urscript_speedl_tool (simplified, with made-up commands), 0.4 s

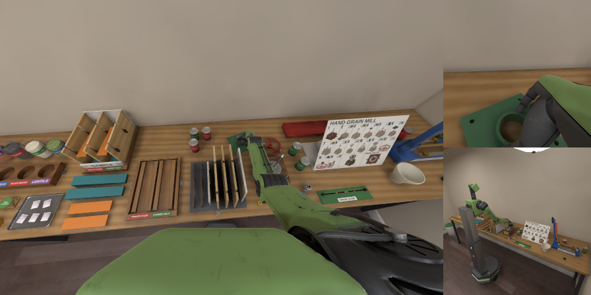R 126 772 537, -36 91 19, 46 0 89, 38, tips 15 11 125, 15 82 126, 6 45 63, -11 43 56. Base. Head 0 58. Camera 803, 0 85 53, 100 0 0

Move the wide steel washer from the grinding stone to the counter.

speedl(in_tool([0.031, 0.001, -0.071, 0.00, 0.00, 0.00]), a=5)
rq_move(120)
set_thumb([0.000, -0.018, 0.000])
set_index([0.000, 0.018, 0.000])
set_middle([0.000, -0.003, 0.021])
set_ring([0.003, -0.008, 0.020])
set_base([0.000, 0.000, 0.000])
set_head([0.00, 0.00])
